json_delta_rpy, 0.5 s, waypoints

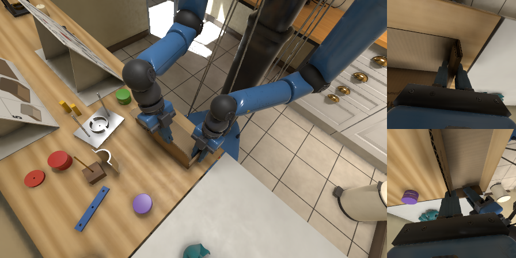R 449 6 111, 0 43 -90, -100 1 0, 2. L 393 107 31, 34 6 -94, 1 100 7, 22. Base. Camera 630 183 634, -44 -23 -87, -65 75 13

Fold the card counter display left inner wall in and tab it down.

{"right": {"position": {"x": -1.1, "y": -1.7, "z": -6.1}, "rotation": {"roll": -0.4, "pitch": 0.1, "yaw": 0.1}, "grip": 0.00}, "left": {"position": {"x": 0.2, "y": 10.2, "z": 42.2}, "rotation": {"roll": -4.1, "pitch": 0.1, "yaw": 0.0}}, "base": {"forward": 0.0, "left": 0.2, "turn_left": 0.0}}
